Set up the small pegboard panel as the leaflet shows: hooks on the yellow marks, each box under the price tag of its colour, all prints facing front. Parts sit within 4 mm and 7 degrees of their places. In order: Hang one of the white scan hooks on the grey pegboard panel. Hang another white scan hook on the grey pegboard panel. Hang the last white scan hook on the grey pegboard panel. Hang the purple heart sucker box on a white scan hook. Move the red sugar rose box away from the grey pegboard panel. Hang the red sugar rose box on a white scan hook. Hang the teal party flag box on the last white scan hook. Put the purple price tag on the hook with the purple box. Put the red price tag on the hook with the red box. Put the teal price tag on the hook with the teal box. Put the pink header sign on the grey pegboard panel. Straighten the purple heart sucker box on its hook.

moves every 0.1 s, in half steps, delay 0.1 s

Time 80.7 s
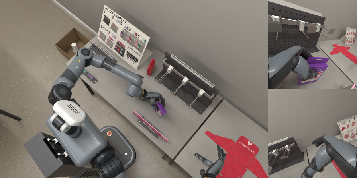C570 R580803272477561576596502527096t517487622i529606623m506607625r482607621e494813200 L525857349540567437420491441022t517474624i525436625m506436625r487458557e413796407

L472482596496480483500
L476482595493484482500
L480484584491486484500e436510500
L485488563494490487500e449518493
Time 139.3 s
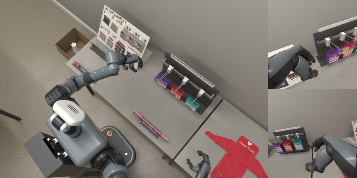C570 R567818268468567567586491550053t516512624i527582625m506582625r487540566e498735205 L489828403527592472433497426025t517474624i525433625m506432624r487460566e388835380

L411534553495500507500
L410534549494500505500
L410534546494502505500
L410534543495502504500
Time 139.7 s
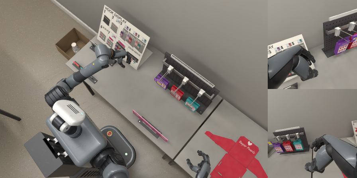C570 R567818268468567567586491550053t516512624i527582625m506582625r487540566e498735205 L469836414522592468434490426025t517474624i525433625m506432624r487460566e373836376

L408536543497500503500
L406536541497500503500
L406534539
L407534536497500500500
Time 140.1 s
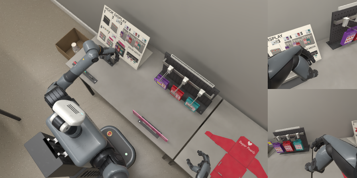C570 R567818268468567567586491550053t516512624i527582625m506582625r487540566e498735205 L449843423520591465433487427025t517474624i525433625m506432624r487460566e361835369

L404534533
L403534531499500498500
L401534530500500497500
L400532528500500497500
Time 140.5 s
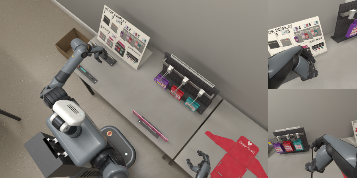C570 R567818268468567567586491550053t516512624i527582625m506582625r487540566e498735205 L429851431521591464433487427025t517474624i525433625m506432624r487460566e352833362

L402532527502500496500
L399534524503500495500
L399532521505500496500
L402530518505500496500
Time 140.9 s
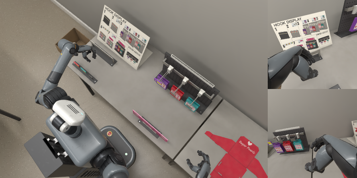C570 R567818268468567567586491550053t516512624i527582625m506582625r487540566e498735205 L407858436525590465432490427025t517474624i525433625m506432624r487460566e346831355

L411528516505500496500
L424524513505498496500
L445516510503498497500
L464510507503500497500
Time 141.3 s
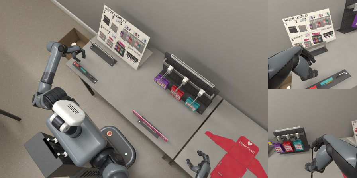C570 R567817268468567567586491550053t516512624i527582625m506582625r487540566e498735205 L387864440528591468433495426025t517474624i525433625m506432624r487460566e343830352

L474508504
L474508504503500500500
L463510506504500499500
L448514508506498498500
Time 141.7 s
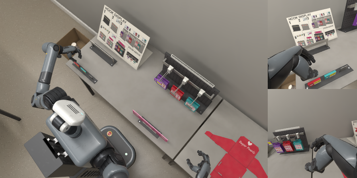C570 R567818268468567567586491550053t516512624i527582625m506582625r487540566e498735205 L381866441529591470433498426025t517474624i525433625m506432624r487460566e342829351

L450514506505498496500
L461512504503500497500
L479506503
L491504502
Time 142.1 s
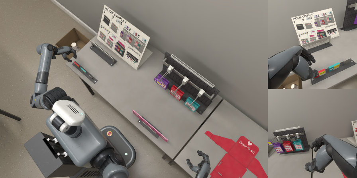C570 R567817268468567567586491550053t516512624i527582625m506582625r487540566e498735205 L371869443532591474433502426025t517474624i525433625m506432624r487460566e341829351

hold
hold
hold
L505512496
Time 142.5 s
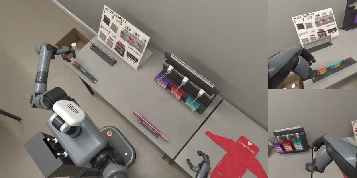C570 R567818268468567567586491550053t516512624i527582625m506582625r487540566e498735205 L370869443531591474433502426025t517474624i525433625m506432624r487460566e341828351

L509526492
L513536491
L513540491
L512540490
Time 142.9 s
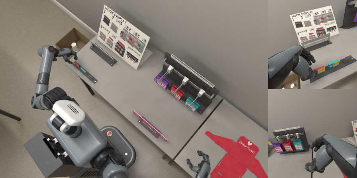C570 R567818268468567567586491550053t516512624i527582625m506582625r487540566e498735205 L372875442531591474433502426025t517474624i525433625m506432624r487460566e342830350

L511534491t500497500i500504500m500503500
L509526492t500494500i499506500m500505500
L508520493i499506500m500505500
L506512498t500495500i499506500m500505500
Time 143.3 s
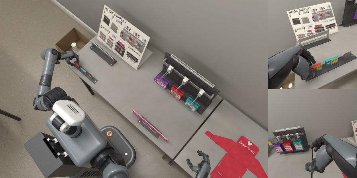C570 R567818268468567567586491550053t516512624i527582625m506582625r487540566e498735205 L374882440531591474433502426017t517470624i525437625m506436625r487460566e344832348

Lt500495500i499506500m500505500
L500500500t500496500i499507500m500505500
Lt500495500i499507499m500505500
Lt500497500i500502499m500505500
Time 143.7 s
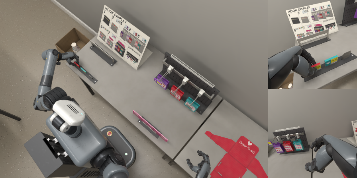C570 R567818268468567567586491550053t516512624i527582625m506582625r487540566e498735205 L374883439531591474433502426006t517465624i524444626m506442625r487460566e345832348

Lt500500499m500505500
Lt500495499i500505499m500501499
Lt501490497i499508498m500503498r500500499
Lt501485496i499510497m500505497r500500497
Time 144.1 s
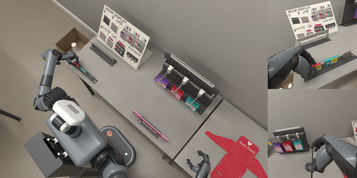C570 R567818268468567567586491550053t516512624i527582625m506582625r487540566e498735205 L375883440531591474433502426004t517465624i524444625m506444625r487460566e345832348

Lt502485495m500506497
L499498498r500500497
L500482500i499510496r500500497
L504462499r500500497
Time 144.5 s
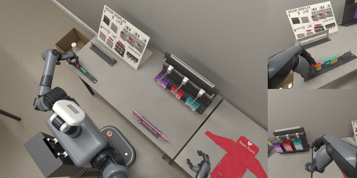C570 R567818268468567567586491550053t516512624i527582625m506582625r487540566e498735205 L374883439531591474433502426002t517463624i524444626m506444625r487460563e344832348

L524452495
L551452488496502498500r500500497
L581464483493504498500
L601476482490506498500
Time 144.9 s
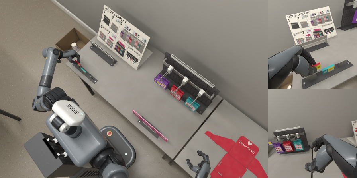C570 R567817268468567567586490550053t516512624i527582625m506582625r487540566e498735205 L382873438532591472433501426002t517464624i524445625m506445624r487460559e343832347

L605480478490506498500r500499498
L603478475490506498500
L601476471493506498500
L601472471493506498500r500498499
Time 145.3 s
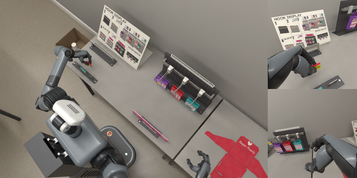C570 R567818268468567567586491550053t516512624i527582625m506582625r487540566e498735205 L405868432531588464429496429002t517464624i524445625m506445624r487459557e347834348

L600468469493506498500e530516516
L599466468494506500500
L596464467494504500500
L595462466494504500500
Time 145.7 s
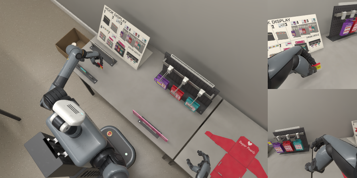C570 R567818268468567567586491550053t516512624i527582625m506582625r487540566e498735205 L426861425530586459426493433002t517464624i524445625m506445624r486457556e353837352

L594460461496504498500
L592460460497504500500
L592458460497504500500
L589456460497504500500
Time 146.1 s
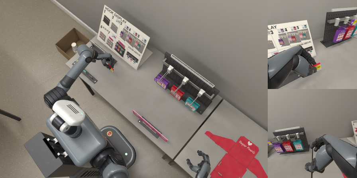C570 R567817268468567567586491550053t516512624i527582625m506582625r487540566e498735205 L447852417528585455424491435002t517464624i524445625m506445624r486457556e359839357

L590454457497502500500
L590454457498500501500
L588452455e561504534
L586452452501502502500e564502532
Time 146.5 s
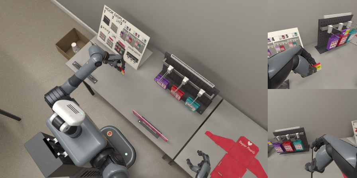C570 R567817268468567567586491550053t516512624i527582625m506582625r487540566e498735205 L466842407527584454423489437002t517464624i524445625m506445624r486457556e369840365

L586450450
L584450451501500502500
L583452449503498500500
L583452447504496502500
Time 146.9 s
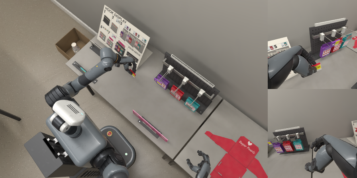C570 R567818268468567567586491550053t516512624i527582625m506582625r487540566e498735205 L485832397525585454423489437002t517464624i524445625m506445624r486457556e383840372

L582454445504496502500
L584456444507496502500
L584458441508494501500
L582462439510492499500
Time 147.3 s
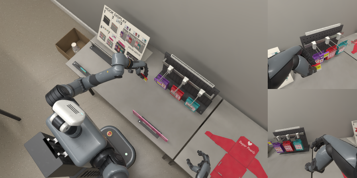C570 R567818268468567567586491550053t516512624i527582625m506582625r487540566e498735205 L503822385525588459425490434002t517464624i524445625m506445624r486457556e401836378

L581468438513492500500
L577476439513492500500
L565486449510492499500
L551494461506494498500
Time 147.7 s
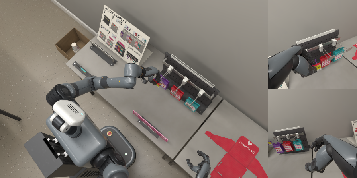C570 R567818268468567567586491550053t516512624i527582625m506582625r487540566e498735205 L521816372527591468430496429002t517464624i524445625m506445624r486457556e419830378

L533498474503496497500
L521500485503498497500
L522500483503498497500e515486508
L531504478503496497500e517476517
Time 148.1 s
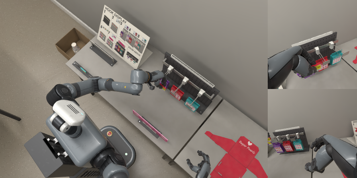C570 R567818268468567567586491550053t516512624i527582625m506582625r487540566e498735205 L528816367529592472432499427002t517464624i524445625m506445624r486457556e426828376

L546508471505496496500e528476505
L558510463505498496500e534474500
L551510467502500496500e529472506
L534508478502500496500e518480506
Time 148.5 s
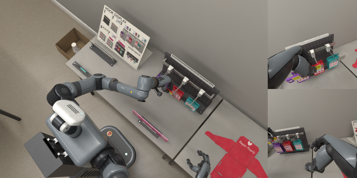C570 R567818268468567567586491550053t516512624i527582624m506582625r487540566e498735205 L538818360531592475433503426002t517464624i524445625m506445624r486457556e432822378

L516504491
L505502496
L502500499499500498500
hold
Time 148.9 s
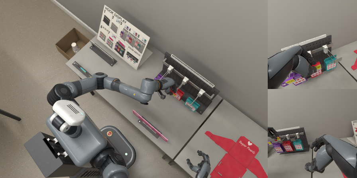C570 R567817268468567567586491550053t516512624i527582625m506582625r487540566e498735205 L542819358532591476433504426002t517464624i524445625m506445624r486457556e434820378

hold
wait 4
L498500501
hold
hold
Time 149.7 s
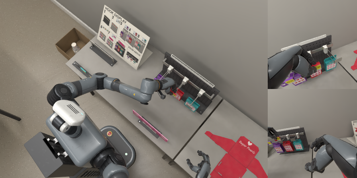C570 R567818268468567567586491550053t516512624i527582625m506582625r487540566e498735205 L542819358533591475433504426002t517464624i524445625m506445624r486457556e434820378

hold
L503508503498496501500e501496504
L508516506498492501500e501494507
L508516506498494501500e501496504
L505512506
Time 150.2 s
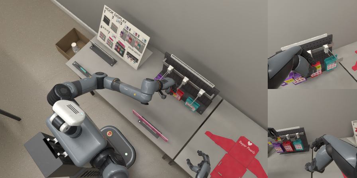C570 R567818268468567567586491550053t516512624i527582624m506582625r487540566e498735205 L543820359533591476435503424002t517464624i524445625m506445624r486457556e434819379

L504512505
L503514503
L501518502
L500520500
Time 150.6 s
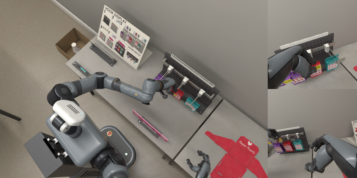C570 R567818268468567567586491550053t516512624i527582625m506582625r487540566e498735205 L544823360533591476436502423002t517464624i524445625m506445624r486457556e434819379

L499520498
L499520498
L500522500
hold
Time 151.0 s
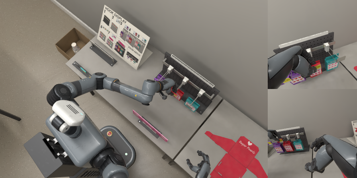C570 R567817268468567567586490550053t516512624i527582625m506582625r487540566e498735205 L544825360534591476436503423002t517463624i524445625m506444624r486457556e433821379

hold
hold
hold
L501508502
L501494502
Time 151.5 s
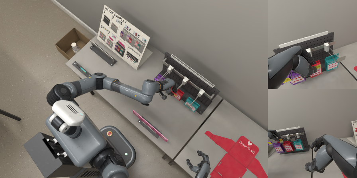C570 R567817268468567567586490550053t516512624i527582625m506582625r487540566e498735205 L544825360534591476436504423002t517464624i524445625m506445624r486457556e433821379

L500484500
L497476497
L495478494
L492484494
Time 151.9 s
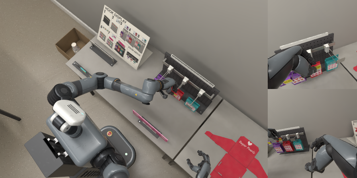C570 R567818268468567567586491550053t516512624i527582625m506582625r487540566e498735205 L544822359533591476436502423002t517464624i524445625m506444624r486457556e434820379

L493484492
L493482492
L495486494
hold
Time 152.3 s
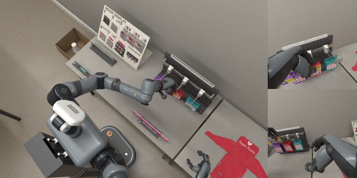C570 R567818268468567567586491550053t516512624i527582625m506582625r487540566e498735205 L542819358533591476436502423002t517464624i524445625m506444624r486457556e435819378

hold
hold
hold
L504510505496498501500
L507518508494498502500
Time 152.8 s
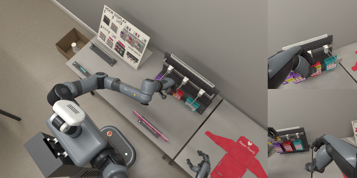C570 R567818268468567567586491550053t516512624i527582625m506582625r487540566e498735205 L542818358533591475436502423002t517464624i524445625m506444624r486457556e435819378

L507518508
L507512505498500501500
L504512505
L503514503e497498505
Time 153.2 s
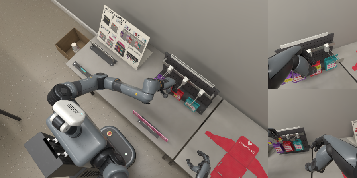C570 R567818268468567567586491550053t516512624i527582625m506582625r487540566e498735205 L544822359531591473437499422002t517464624i524445625m506444624r486457556e435819378

L501518502
L500518500
L500520500
L498520501
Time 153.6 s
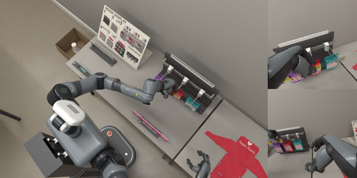C570 R567817268468567567586491550053t516512624i527582625m506582625r487540566e498735205 L544825359532591473437499423002t517464624i524445625m506444624r486457556e434820378

L498520501
L500520500
hold
hold
hold
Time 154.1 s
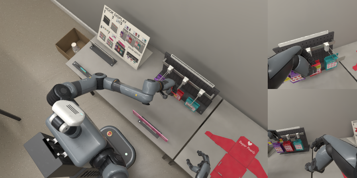C570 R567817268468567567586490550053t516512624i527582625m506582625r487540566e498735205 L544826359533591474437500423002t517464624i524445625m506445624r486457556e433820378

L501506502
L501494502
L500484500
L496476498
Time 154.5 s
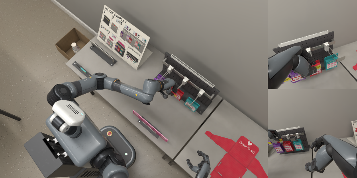C570 R567818268468567567586491550053t516512624i527582625m506582625r487540566e498735205 L544825359532591473437499423003t517464624i524445625m506444624r486457556e434820378

L493476495
L493482492
L493484492
L493484492
